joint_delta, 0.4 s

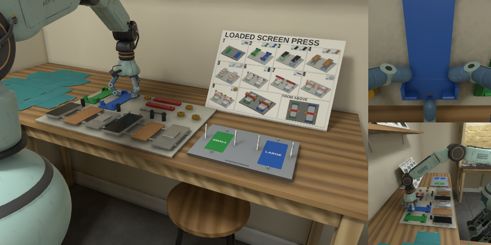R joints -14 65 51 -2 57 -45, 637 164 10, 0 0 -100, 50 87 0, 51, tips 0 -33 134, 29 17 134, -29 17 134. Torso joints 289. Base. Camera -289 -496 424, 83 37 -42, 42 -91 3

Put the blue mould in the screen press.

R500490507501502499483t500503501i492495496m506496497
